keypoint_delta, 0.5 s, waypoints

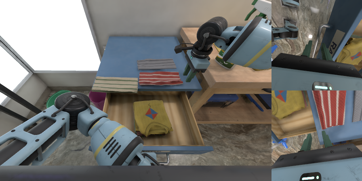R 250 361 370, -1 100 0, 0 0 100, 35. L 41 512 23, 0 97 24, -1 -24 97, 32. Base. Head 0 52. Camera 571, 0 79 62, 100 0 0

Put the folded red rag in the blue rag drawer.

R500502504 L490430521500500498500500498 B501500500
